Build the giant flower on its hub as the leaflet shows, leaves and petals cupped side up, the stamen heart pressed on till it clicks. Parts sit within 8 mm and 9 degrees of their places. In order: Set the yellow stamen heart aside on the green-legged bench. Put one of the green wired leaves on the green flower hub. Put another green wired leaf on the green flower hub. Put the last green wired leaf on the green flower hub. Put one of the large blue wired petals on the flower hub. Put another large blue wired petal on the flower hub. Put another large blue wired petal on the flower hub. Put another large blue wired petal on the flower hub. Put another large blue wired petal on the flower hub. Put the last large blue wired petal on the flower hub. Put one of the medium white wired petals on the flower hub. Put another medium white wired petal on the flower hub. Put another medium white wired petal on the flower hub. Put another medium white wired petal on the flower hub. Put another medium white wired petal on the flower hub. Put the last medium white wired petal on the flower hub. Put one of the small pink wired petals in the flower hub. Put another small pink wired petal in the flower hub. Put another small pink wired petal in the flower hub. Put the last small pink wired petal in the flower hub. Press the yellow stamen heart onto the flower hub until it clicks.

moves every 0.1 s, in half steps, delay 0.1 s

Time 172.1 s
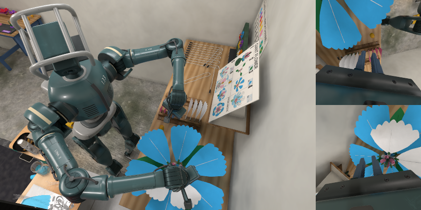C554 R536697294544588516420547463020e437646281 L516698377491597524426477563017e523638439

B507501513
B517502530
B527503547
B533504557
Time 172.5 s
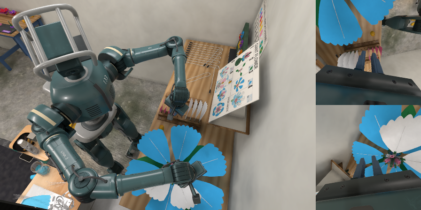C554 R549697302543588520423547456020e452646281 L522698384489597523421478557017e524638446

B534504560
B531504557
B526504546
B517502531
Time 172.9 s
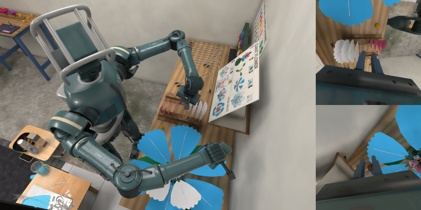C554 R576697323538588527432547444020e484646285 L536698398485597521413477543017e527638460

B507501513
hold
hold
hold
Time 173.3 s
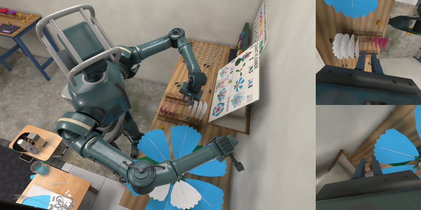C554 R579697326538588528433547442020e488646286 L537698401485597521412477541017e527638462

hold
hold
hold
hold
R500510500e500510500 L500510500e500510500
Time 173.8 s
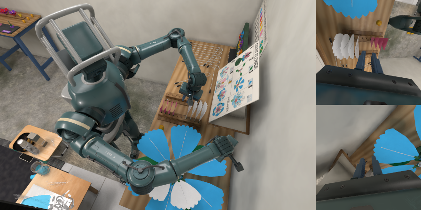C554 R579697326538588528433547442020e488646286 L537698401485597521412477541017e527638462

R500528500e500528500 L500528500e500528500
R500542500e500540500 L500542500e500542500
R500546500e500544500 L500544500e500544500
R500540500e500542500 L500540500e500542500
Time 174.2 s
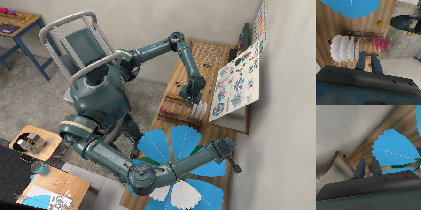C554 R579705326538588528433547442020e488654286 L537706401485597521412477541017e527646462

R500530500e500532500 L500530500e500532500
Re500516500
L500502500
hold
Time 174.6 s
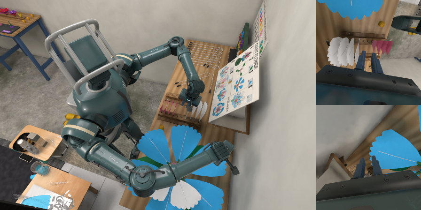C554 R579709326538588528433547442020e488658286 L537710401485597521412477541017e527650462

hold
hold
L504508495502504497500
L510518490506510495500
L518530483511518489500
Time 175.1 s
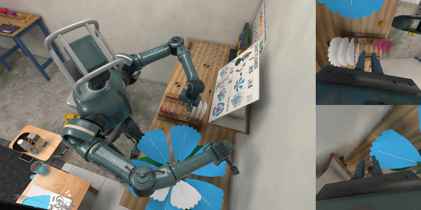C554 R579709326538588528433547442020e488658286 L538711400487597522412478543017e527650460

L523538480515526484500
L522540481514524485500
L517536488510518490500
L511528499506512495500
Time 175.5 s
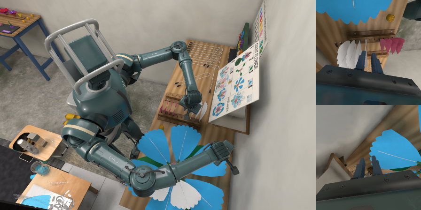C554 R579709326538588528433547442020e488658286 L542719396501594533418482555017e530652451

L505524506
L501514506
hold
hold
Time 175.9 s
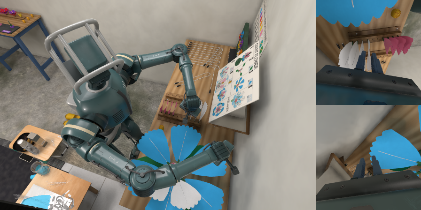C554 R579709326538588528433547442020e488658286 L543723397503594535420481557017e530654450

L499510502501500498500
L498522506
L497530510
L500532513
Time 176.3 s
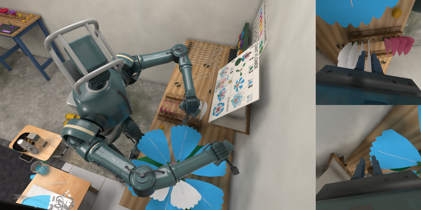C554 R579709326538588528433547442020e488658286 L543726398504594535420482557017e530656451

L501530511
L501524508500500500483
hold
L499504502
